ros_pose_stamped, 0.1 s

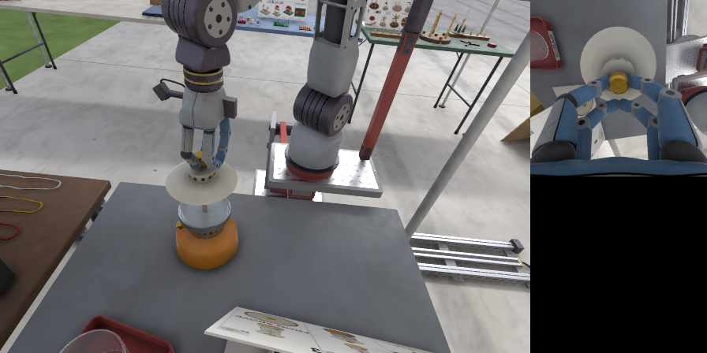R 616 -252 276, 0 0 -100, -98 20 0, 21, tips 19 -18 146, 18 19 146, -18 6 142, -18 -5 142. Base. Camera 1047 -144 623, -75 0 -66, -6 99 8
pose: {position: {x: 0.6158, y: -0.2518, z: 0.2755}, orientation: {x: 0.634, y: -0.774, z: 0.001, w: 0.000}}
gripper: {position: 0.0211}
thumb: {thumb_x: 0.0187, thumb_y: -0.0180, thumb_z: 0.1460}
index: {index_x: 0.0184, index_y: 0.0191, index_z: 0.1460}
middle: {middle_x: -0.0184, middle_y: 0.0060, middle_z: 0.1418}
ring: {ring_x: -0.0184, ring_y: -0.0054, ring_z: 0.1416}
base: {forward: 0.0000, left: 0.0000, turn_left: 0.000}

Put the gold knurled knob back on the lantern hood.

pose: {position: {x: 0.6158, y: -0.2519, z: 0.2747}, orientation: {x: 0.640, y: -0.768, z: -0.003, w: 0.000}}
gripper: {position: 0.0061}
thumb: {thumb_x: 0.0187, thumb_y: -0.0050, thumb_z: 0.1410}
index: {index_x: 0.0184, index_y: 0.0010, index_z: 0.1390}
middle: {middle_x: -0.0184, middle_y: -0.0010, middle_z: 0.1378}
ring: {ring_x: -0.0184, ring_y: 0.0016, ring_z: 0.1376}
base: {forward: 0.0000, left: 0.0001, turn_left: 0.000}
